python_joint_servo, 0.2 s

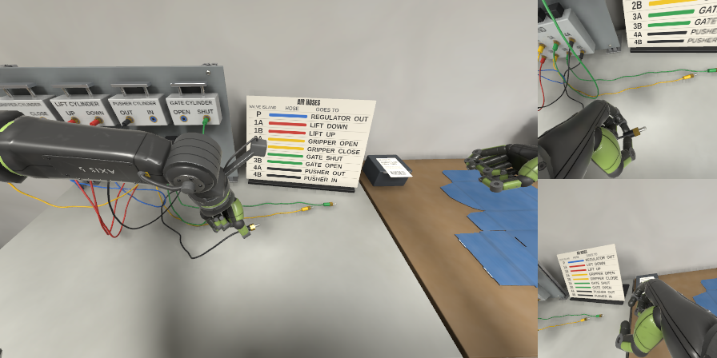R joints 125 102 -104 97 -56 63 -158, 412 -438 1087, 15 77 -62, 98 -18 1, 15, tips 17 25 106, 17 68 107, 6 43 74, -10 40 66, -21 39 59. L joints 115 35 -101 126 -86 76 -55, 351 45 978, -30 -41 -86, -78 -41 46, 0, tips 16 -35 106, 19 -55 108, 7 -45 63, -10 -43 56, -22 -42 51. Torso joints 365. Base. Camera 106 -4 1344, 76 -1 -65, -2 -100 0
right.servo_j([2.173, 1.772, -1.809, 1.691, -0.971, 1.104, -2.764])
right.gripper.move(0.015)
right.move_thumb(0.017, 0.025, 0.106)
right.move_index(0.017, 0.068, 0.107)
right.move_middle(0.006, 0.043, 0.074)
right.move_ring(-0.010, 0.040, 0.066)
right.move_little(-0.021, 0.039, 0.059)
left.servo_j([2.003, 0.609, -1.771, 2.202, -1.492, 1.330, -0.958])
left.gripper.move(0.000)
left.move_thumb(0.016, -0.035, 0.106)
left.move_index(0.019, -0.055, 0.108)
left.move_middle(0.007, -0.045, 0.063)
left.move_ring(-0.010, -0.043, 0.056)
left.move_little(-0.022, -0.042, 0.051)
torso.move(0.365)
base.move(0.000, 0.000, 0.000)

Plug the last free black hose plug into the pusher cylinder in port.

right.servo_j([2.173, 1.772, -1.809, 1.692, -0.972, 1.104, -2.762])
right.move_thumb(0.017, 0.026, 0.106)
right.move_middle(0.007, 0.043, 0.075)
left.servo_j([2.061, 0.761, -1.763, 2.268, -1.399, 1.436, -0.960])
left.move_thumb(0.020, -0.058, 0.091)
left.move_index(0.023, -0.033, 0.091)
left.move_ring(-0.010, -0.042, 0.056)
left.move_little(-0.021, -0.042, 0.051)
